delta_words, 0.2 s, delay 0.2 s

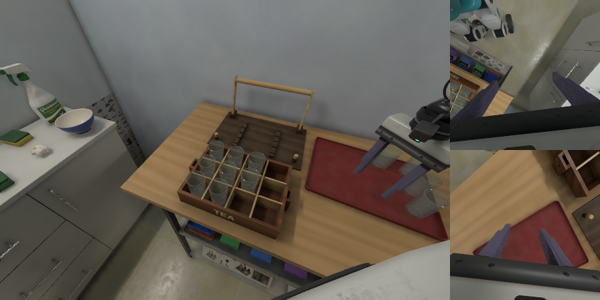R 388 389 267, -6 100 -2, -39 0 92, 69. L -394 198 77, 0 100 0, -95 0 -30, 128. Base. Head -17 46. Camera 520, 0 72 70, 100 0 0

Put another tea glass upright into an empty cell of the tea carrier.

R right 97 up 2 near 15 tipaway 0 L right 0 tipaway 0 B500500500 E501500
